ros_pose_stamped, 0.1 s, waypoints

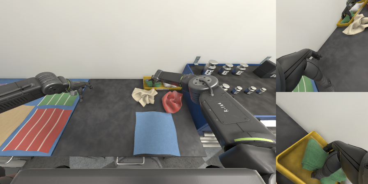R 711 -131 819, 5 0 -100, 100 0 5, 65, tips 13 2 105, 17 78 106, 3 81 105, -10 74 102, -23 76 92. L 480 311 962, 0 0 -100, -97 26 0, 81, tips 13 10 103, 20 -89 104, 5 -89 105, -8 -34 56, -17 -33 50. Base. Head 0 50. Camera 131 1 1396, 64 0 -77, 0 -100 0
right_pose: {position: {x: 0.7110, y: -0.1309, z: 0.8185}, orientation: {x: 0.708, y: 0.706, z: 0.017, w: 0.016}}
right_gripper: {position: 0.0651}
right_thumb: {thumb_x: 0.0126, thumb_y: 0.0015, thumb_z: 0.1051}
right_index: {index_x: 0.0174, index_y: 0.0777, index_z: 0.1060}
right_middle: {middle_x: 0.0035, middle_y: 0.0807, middle_z: 0.1054}
right_ring: {ring_x: -0.0100, ring_y: 0.0743, ring_z: 0.1023}
right_little: {little_x: -0.0232, little_y: 0.0756, little_z: 0.0915}
left_pose: {position: {x: 0.4800, y: 0.3112, z: 0.9619}, orientation: {x: 0.608, y: -0.794, z: 0.001, w: 0.002}}
left_gripper: {position: 0.0806}
left_thumb: {thumb_x: 0.0128, thumb_y: 0.0103, thumb_z: 0.1030}
left_index: {index_x: 0.0200, index_y: -0.0893, index_z: 0.1042}
left_middle: {middle_x: 0.0054, middle_y: -0.0894, middle_z: 0.1051}
left_ring: {ring_x: -0.0080, ring_y: -0.0337, ring_z: 0.0555}
left_little: {little_x: -0.0174, little_y: -0.0330, little_z: 0.0504}
base: {forward: 0.0000, left: 0.0000, turn_left: 0.000}
head: {pan: -0.001, tilt: 0.874}

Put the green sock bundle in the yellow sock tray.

right_pose: {position: {x: 0.7096, y: -0.1310, z: 0.8458}, orientation: {x: 0.707, y: 0.707, z: 0.014, w: 0.013}}
right_gripper: {position: 0.0650}
right_thumb: {thumb_x: 0.0128, thumb_y: 0.0014, thumb_z: 0.1051}
right_index: {index_x: 0.0174, index_y: 0.0761, index_z: 0.1061}
right_middle: {middle_x: 0.0034, middle_y: 0.0809, middle_z: 0.1054}
right_ring: {ring_x: -0.0100, ring_y: 0.0747, ring_z: 0.1023}
right_little: {little_x: -0.0233, little_y: 0.0756, little_z: 0.0918}
left_pose: {position: {x: 0.4795, y: 0.3118, z: 0.9620}, orientation: {x: 0.608, y: -0.794, z: 0.002, w: -0.002}}
left_thumb: {thumb_x: 0.0126, thumb_y: 0.0110, thumb_z: 0.1030}
left_ring: {ring_x: -0.0081, ring_y: -0.0337, ring_z: 0.0560}
left_little: {little_x: -0.0172, little_y: -0.0331, little_z: 0.0505}
base: {forward: 0.0009, left: -0.0008, turn_left: 0.000}
head: {pan: 0.001, tilt: 0.874}
